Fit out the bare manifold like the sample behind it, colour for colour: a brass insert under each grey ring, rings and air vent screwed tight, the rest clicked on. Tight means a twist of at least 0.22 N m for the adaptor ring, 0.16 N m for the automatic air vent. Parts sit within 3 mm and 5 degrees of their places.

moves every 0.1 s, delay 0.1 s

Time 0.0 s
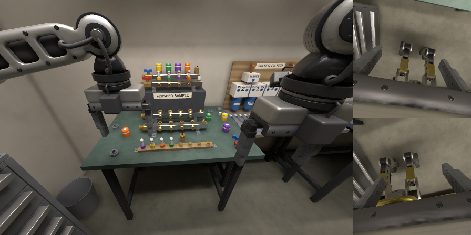C531 R546550291500600500600500501110e605483251 L467551314500600500600500502110e402512288 E499531

hold
R500497500 L500498500
R500491500e500491500 L500491500e500491500
R500483500e500482500 L500483500e500482500
R500478500e500478500 L500477500e500478500
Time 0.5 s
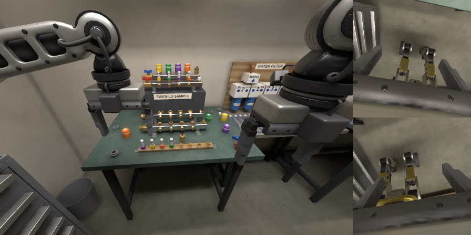C531 R546549291500600500600500501110e605484251 L467551314500600500600500502110e402513287 E499531

R500474500e500478499 L500474500e501477500
R500475500e500478499 L500475500e501477500
R500478500e500479500 L500478500e500478500
R500480500e500480500 L500480500e500480500
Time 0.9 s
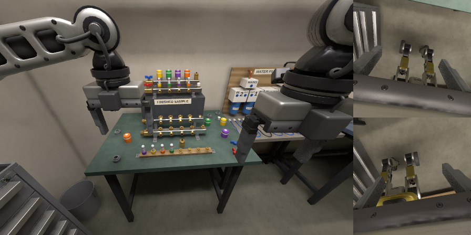C531 R546548291500600500600500501110e605484250 L467549314500600500600500502110e402513288 E499531

R500481500e500480500 L500481500e500481500
R500485500e500480501 L500484500e499482500
R500492500e500485502 L500491500e499487500
hold
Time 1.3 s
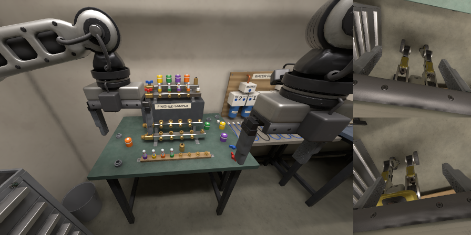C531 R546549291500600500600500501110e605484251 L467550314500600500600500502110e402513288 E499531

hold
R500499500 L500500500
hold
hold
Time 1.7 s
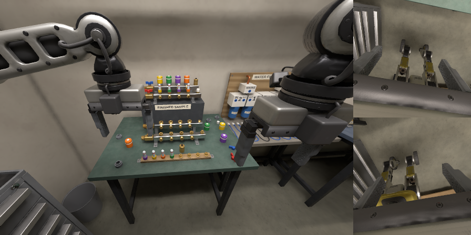C531 R546550291500600500600500501110e605483251 L467551314500600500600500502110e402512288 E499531

hold
L502500499499499498500
L506501497498498496500
L509501495497497494500e497500498
L512501493496495491500e496500497
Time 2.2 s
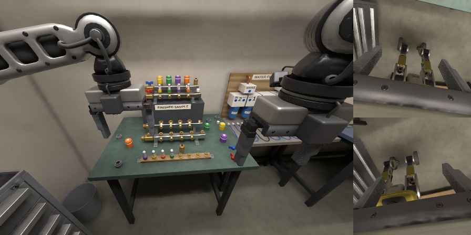C531 R546550291500600500600500501110e605483251 L469552314504600498600496504110e402513288 E499531

L516500490494493489500e493502496
L519499488492491487500e493503496
L522496488491489484500e493503495
L525493487489487482500e491504494
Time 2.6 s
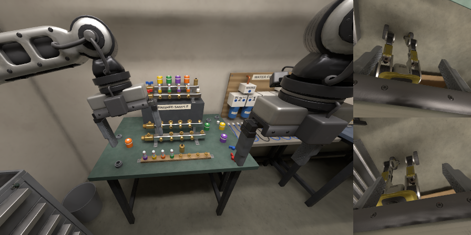C531 R546550291500600500600500501110e605483251 L476551309523597490596479517110e400513286 E499531

L527489486486485480500e491504494
L529484487484483479500e490506494
L529478489481481478500e490506493
L528472492478479477500e489505491
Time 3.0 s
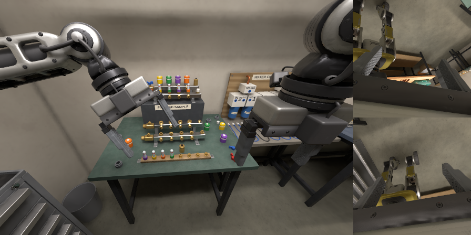C531 R546550291500600500600500501110e605483251 L489546303554582480579459545110e396515284 E499531

L526466497475477476500e488505490
L523461503472475475500e488507490
L518458510469473475500e487508489
L511456519466472475500e487508488
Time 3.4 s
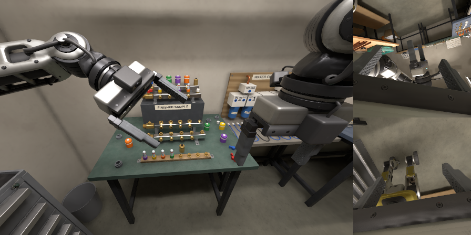C531 R546550291500600500600500501110e605483251 L499530303586547480540464584110e391517280 E499531

L503456528463472474500e488508488
L495459537461472473500e488509488
L485465545459471474500e487508486
L475474550456471474500e488506485
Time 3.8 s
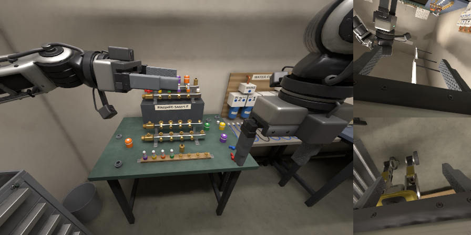C531 R546550291500600500600500501110e605483251 L500512317600505507493513599110e386521274 E499531

L465485553455471473500
L457498554454470473500
L450511552454470473500
L444525546455470474500
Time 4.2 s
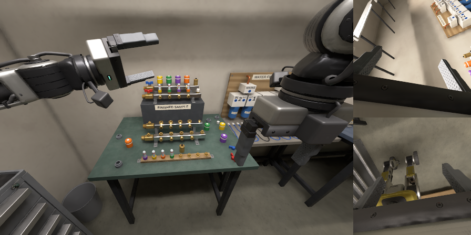C531 R546550291500600500600500501110e605483251 L483507340584488554475579557110e381524268 E499531

L441538537455470475500
L441549527455470476500
L443557514456470477500
L445563501458470479500
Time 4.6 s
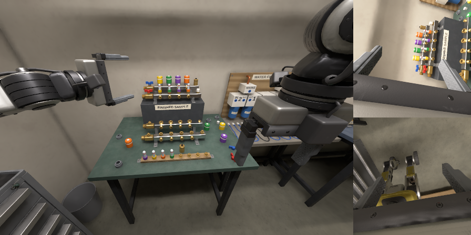C531 R546550291500600500600500501110e605483251 L458526354550512586501599485110e377526261 E499531

L449565489460471481500
L454564477461471483500
L461562467462472486500
L467557459464474488500
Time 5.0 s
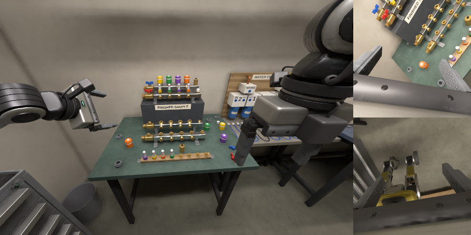C531 R546550291500600500600500501110e605483251 L436554347521555581544569442110e374529253 E499531

L472550454467476491500
L477542451469478493500
L481535450471480495500
L485528450473482497500
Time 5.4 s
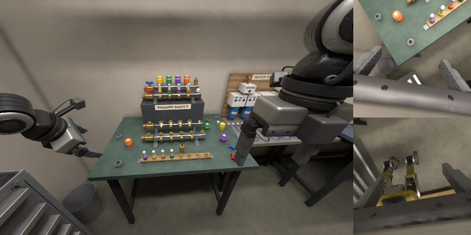C531 R546550291500600500600500501110e605483251 L425574327506586550573530439110e372532248 E499531

L488521453476485498500
L490515458479487499500
L492511463482489500500
L495508468485492500500
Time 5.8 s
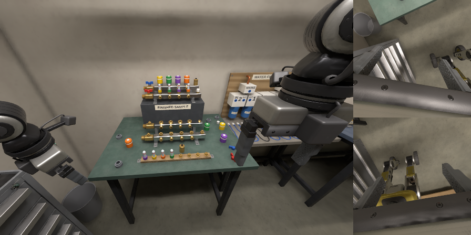C531 R546550291500600500600500501110e605483251 L419583307501598518587508451110e371533243 E499531

L496505474488494500500
L497503481491495500500
L498501488494497500500
L499500494496498500500
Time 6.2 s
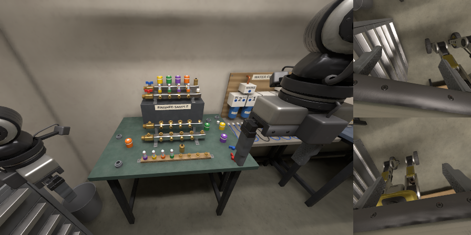C531 R546550291500600500600500501110e605483251 L418585296500600502591501458110e370534241 E499531

hold
hold
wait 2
R500500501500502501500
R499500501501504503500
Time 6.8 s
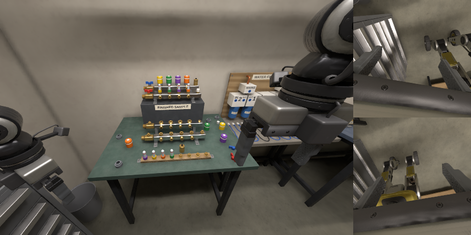C531 R546550291500600500600500501110e605483251 L418585295500600500591500460110e370534241 E499531

R498499502501505506500e505503494
R498499503501507507500
R497498504501509509500e506504490
R496497505501511511500e508504488
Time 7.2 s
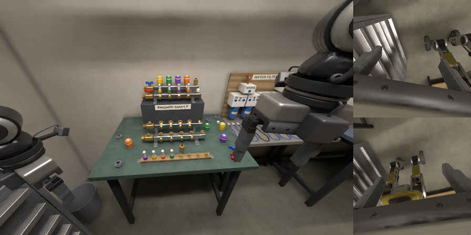C531 R545549292492600501599508493110e607484249 L418585295500600500591500459110e370534241 E499531

R495496507502513513500e510506487 L500500500
R495495508502515515500e511509486
R494493509501516517500e512511484
R493491511501517520500e513513484
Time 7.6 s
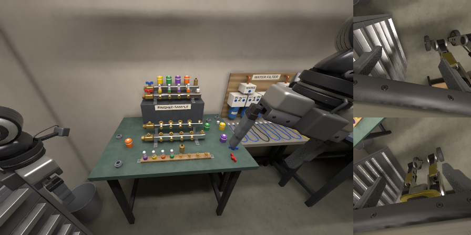C531 R543548295474596507593527475110e611487243 L418586295500600500591500459110e370534241 E499531

R493488514501519522500e514516483
R494485516501520523500e515518483
R495483517500520525500e514520484
R496480519499521528500e515523485
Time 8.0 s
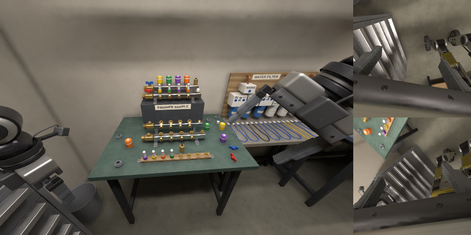C531 R540542301448583520569555452110e617494236 L418585295500600500591500459110e370534241 E499531

R498477521498521530500e515526487
R500475522497521532500e514527489
R503474523496521533500e513529491
R505474523495520535500e512531494
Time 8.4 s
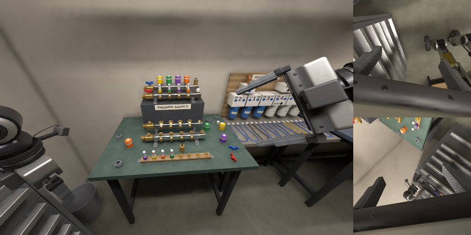C531 R539533309425554538520573435110e623505230 L418585295500600500591500459110e370534241 E499531

R507475524493519536500e511533498
R510477525491517537500
R511480525489516537500
R511484525487514537500
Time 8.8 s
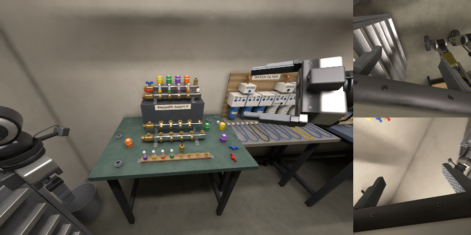C531 R543522320420516557462560430110e628519230 L418585295500600500591500459110e370534241 E499531

R509490525486513537500
R507496526484511536500
R503502525483509534500
R499508524482508532500e498525528
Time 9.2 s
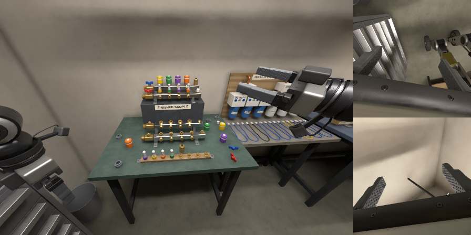C531 R547517331432488572427512433110e630532236 L418585295500600500591500459110e370534241 E499531

R493515522480507529500e496517530
R488519520479507526500e494509532
R484526519477507524500e492507534
R483531516476507521500e491502533
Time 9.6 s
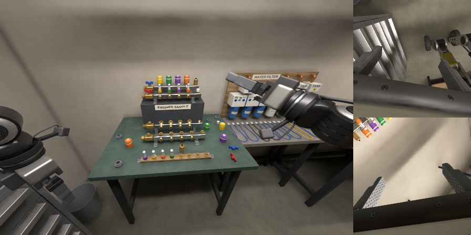C531 R544522341447484584426459446110e628541249 L418585295500600500591500459110e370534241 E499531

R487538513473509520500e489498531
R499546512468514521500e490492526
R517553509463520523500e494489516
R534554503462525524500e498488505
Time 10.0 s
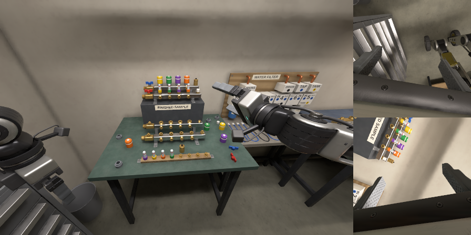C531 R539539347463506593441421482110e623540263 L418586295500600500591500459110e370534241 E499531

R543550495465528524500e503489496
R545545487468529522500e504491491 Le500501500
R542541481471529521500e505493489 Le500502501
R539536476473530520500e504495488
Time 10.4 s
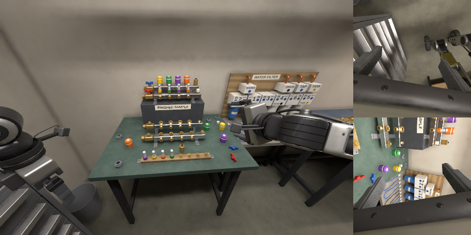C531 R556561345491547588479413545110e624536262 L418585295500600500591500459110e370534241 E499531

R534532471475529519500e505496486
R529528467477528517500e504498487
R524524465478527515500e503498488
R519520465480525513500e503499489
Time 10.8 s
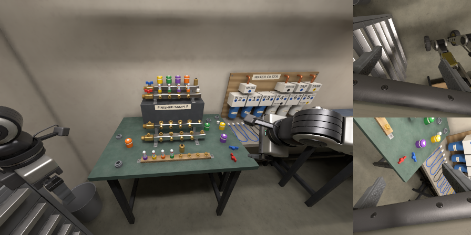C531 R571575333507577564529437573110e626534256 L418585295500600500591500459110e370534241 E499531

R515517465481524512500e503499488
R512513466482522511500e502499490
R508510468483520509500e502499491
R506508470485518508500
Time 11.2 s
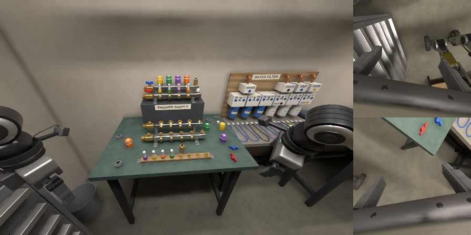C531 R578583318509593536565467569110e628533250 L418585295500600500591500459110e370534241 E499531

R504505473486516507500
R502503475488514506500
R501502479489511504500
R500501482491509503500
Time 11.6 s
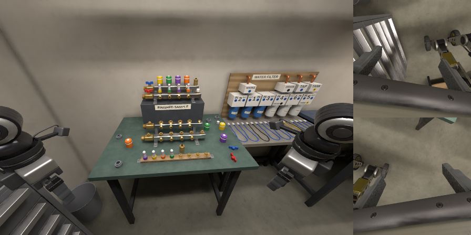C531 R580585305504599514583489555110e629534247 L418585295500600500591500459110e370534241 E499531

R500500486493508503500
R500500489494506502500
R500500492496504502500
R500500496498502501500
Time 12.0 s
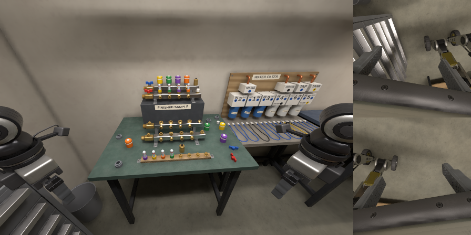C531 R580585299501600502589498545110e629534245 L418585295500600500591500459110e370534241 E499531

hold
hold
B501500499
B509500495
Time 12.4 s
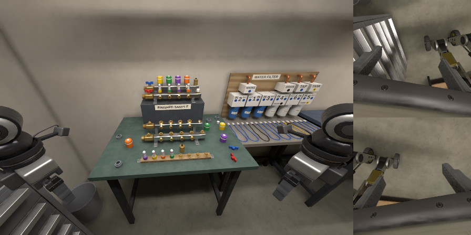C531 R580585298500600500590500543110e629534245 L418585295500600500591500459110e370534241 E499531

B523500488
B537499481
R500501503 B548499475
B556499471
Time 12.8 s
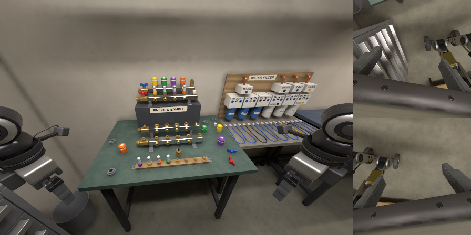C531 R580585298500600500590500543110e629534243 L418585295500600500591500459110e370534237 E499531

B559499470
B557498471
L501500500 B551498473
B541499478
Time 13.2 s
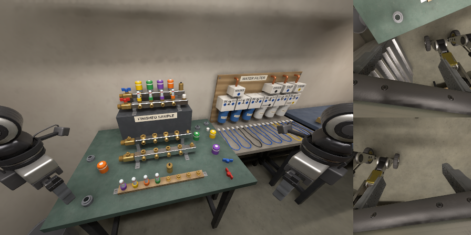C531 R580585297500600500590500543110e629534243 L418585295500600500591499459110e370534236 E499531

B528500485
L499500498 B513500493
B507500502
B515500512
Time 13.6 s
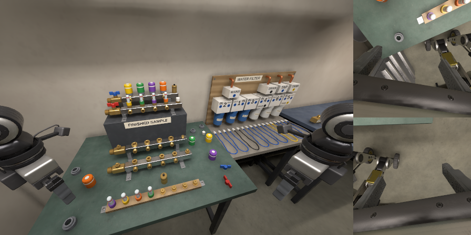C531 R580585298500600500590500544110e629534244 L418585295500600499591499459110e370534241 E499531

B530500522
B544501531
R499501503 L499501502 B554502537
R499500501 B558502540
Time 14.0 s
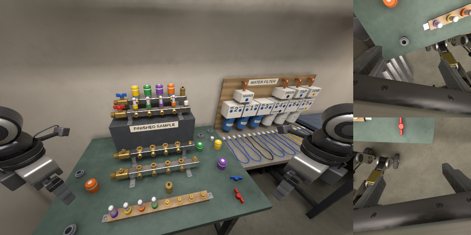C531 R580585298500600500590500544110e629534240 L418585295500600500591500459110e371534240 E499531

B558502540
B554502538
B545502532
B533501524
